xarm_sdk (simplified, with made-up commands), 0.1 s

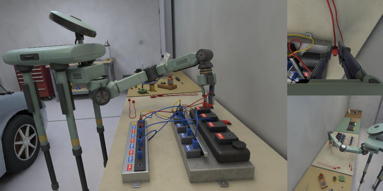R 843 58 102, 9 -19 -98, 90 44 0, 18. Base. Camera 807 -946 447, -30 91 -29, 96 29 -8
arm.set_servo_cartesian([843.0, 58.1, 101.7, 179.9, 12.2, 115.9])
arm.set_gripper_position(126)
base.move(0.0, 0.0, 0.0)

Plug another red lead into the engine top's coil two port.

arm.set_servo_cartesian([843.3, 57.3, 133.6, 179.8, 7.3, 107.5])
arm.set_gripper_position(0)
